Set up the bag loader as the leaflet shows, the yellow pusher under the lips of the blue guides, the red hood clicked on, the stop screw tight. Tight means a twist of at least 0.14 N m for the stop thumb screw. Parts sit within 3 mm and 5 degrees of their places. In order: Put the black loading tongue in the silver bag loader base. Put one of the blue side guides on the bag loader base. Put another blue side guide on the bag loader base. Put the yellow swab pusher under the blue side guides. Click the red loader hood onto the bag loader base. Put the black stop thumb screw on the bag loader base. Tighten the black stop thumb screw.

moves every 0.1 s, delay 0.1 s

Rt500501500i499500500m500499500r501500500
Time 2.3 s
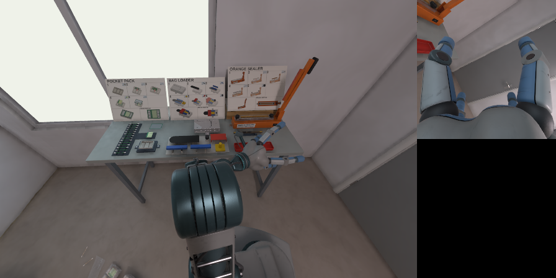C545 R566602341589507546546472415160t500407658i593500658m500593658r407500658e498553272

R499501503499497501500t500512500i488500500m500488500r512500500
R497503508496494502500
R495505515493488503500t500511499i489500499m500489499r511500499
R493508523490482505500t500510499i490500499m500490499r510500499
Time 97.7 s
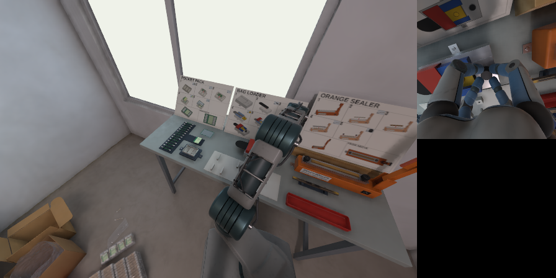C545 R592650373500600500502500400024t500478657i522500657m500522658r478500657e547567320

R500478500501500499500t500494500i507500500m500507500r494500500
R500467499504500494500t500481500i519500500m500519500r481500500
R499459496507500490500t500470500i530500500m500530500r470500500
R498460487508500487500t500475500i526500500m500526500r474500500
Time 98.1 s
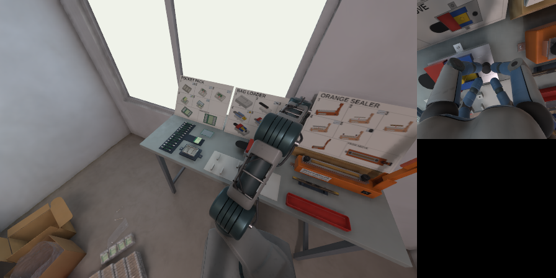C545 R592641373503600503502502400039t500471657i529500657m500529657r472500657e544563317

R499466477509500485500t500485500r483500500
R500474465509500484500
R500479457510501484500
R501482453510501484500
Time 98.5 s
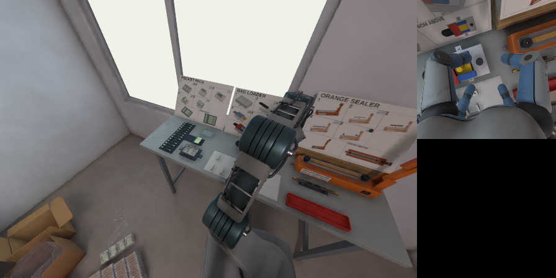C545 R592626365524596516504516401089t500446657i554500657m500553657r447500657e529554301

R501483453509500484500
R501484456508500485500
R500486460508500487500e470496456
R500489470506500490500
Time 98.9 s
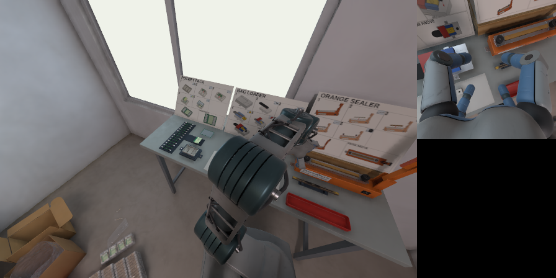C545 R594619345545584530509529405090t500445657i554500657m500554657r446500657e513549278

R500493480503501493500
R501497492501501497500
hold
hold
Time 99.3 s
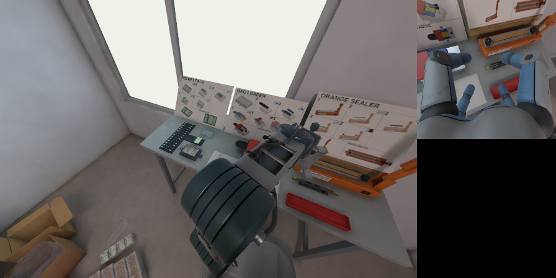C545 R594615336554577535512534407090t500445657i554500657m500554657r446500657e505549268

hold
hold
hold
hold
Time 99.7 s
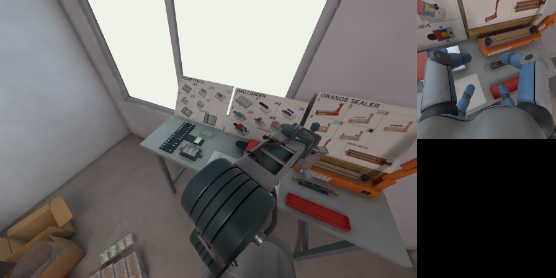C545 R594615336554577535512534407090t500445657i554500657m500554657r446500657e505549268

hold
hold
hold
hold
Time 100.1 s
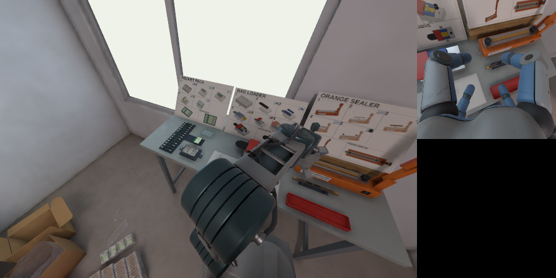C545 R594615336554577535512534407090t500445657i554500657m500554657r446500657e505549268

hold
hold
hold
hold
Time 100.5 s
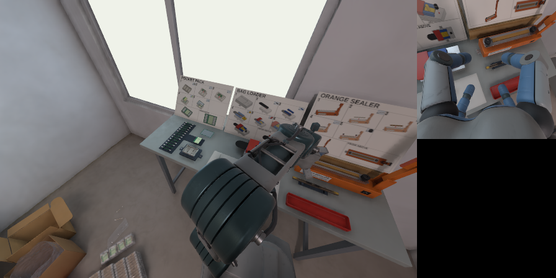C545 R594615336554577535512534407090t500445657i554500657m500554657r446500657e505549268

done
